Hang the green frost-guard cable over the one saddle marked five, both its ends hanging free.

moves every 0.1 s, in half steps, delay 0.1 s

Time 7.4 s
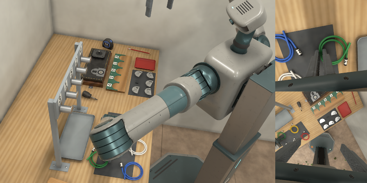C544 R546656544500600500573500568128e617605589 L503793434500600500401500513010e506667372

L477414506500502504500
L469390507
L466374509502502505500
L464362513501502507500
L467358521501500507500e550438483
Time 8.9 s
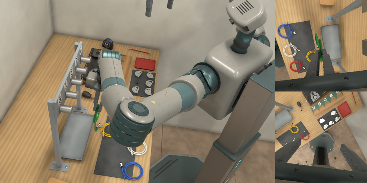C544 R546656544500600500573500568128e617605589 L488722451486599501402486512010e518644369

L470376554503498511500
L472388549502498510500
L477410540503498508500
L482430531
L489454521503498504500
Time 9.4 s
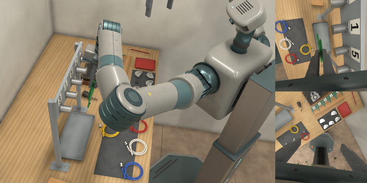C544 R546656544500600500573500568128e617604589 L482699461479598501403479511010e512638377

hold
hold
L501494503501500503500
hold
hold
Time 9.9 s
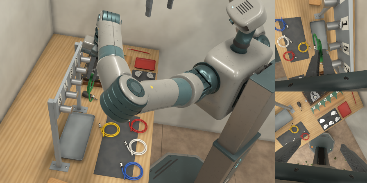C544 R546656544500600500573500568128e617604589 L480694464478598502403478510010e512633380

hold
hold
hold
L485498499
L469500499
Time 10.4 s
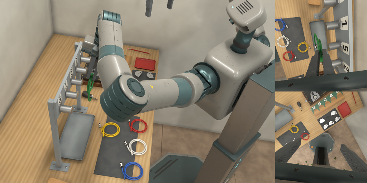C544 R546656544500600500573500568128e617605589 L480694464477597502403477510010e513633380

L452500502
L444500503
L441500505
L445504505
L462512503
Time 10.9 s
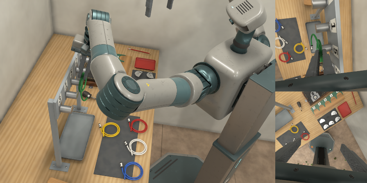C544 R546656544500600500573500568128e617605589 L470694465478598502403478510010e510634382

L478518502
L493516501
hold
hold
hold
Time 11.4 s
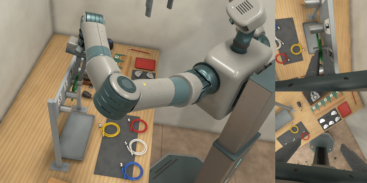C544 R546656544500600500573500568128e617604589 L466697465478597502403477510010e508635383

hold
hold
hold
hold
hold
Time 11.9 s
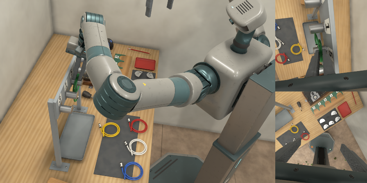C544 R546656544500600500573500568128e617604589 L466697465478597502403477510010e508635383

L504498500500500500510
L504498500500500500505
hold
hold
L503496499
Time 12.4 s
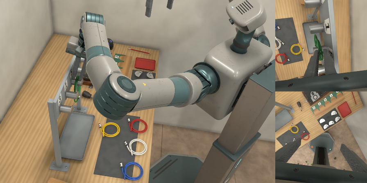C544 R546656544500600500573500568128e617604589 L466697465477597502403477510015e508635383

L504486500
L505472498
L517460498
L531454496
L557456494
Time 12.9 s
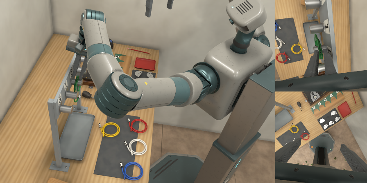C544 R546656544500600500573500568128e617604589 L467694465478597502403477510015e509634383

L583460492
L598466490
L602470490
L593476490
L579480492
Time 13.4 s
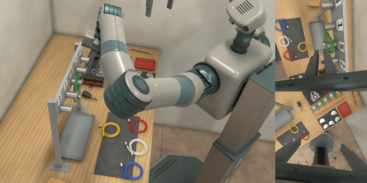C544 R546656544500600500573500568128e617605589 L482687464477597502403477510015e515630380

L557486494
hold
hold
hold
hold
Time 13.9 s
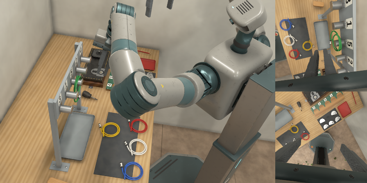C544 R546656544500600500573500568128e617605589 L491685463477597502403477510015e519628378

hold
hold
hold
L504498500
L506498501
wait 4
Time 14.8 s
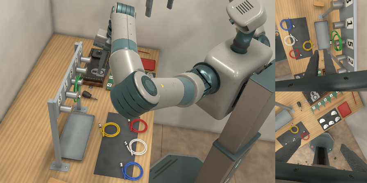C544 R546656544500600500573500568128e617605589 L491685463478597502403478510015e519628378

hold
hold
hold
hold
hold
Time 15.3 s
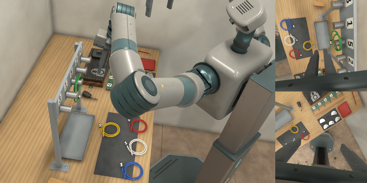C544 R546656544500600500573500568128e617605589 L491685463478597502403478510015e519628378

done
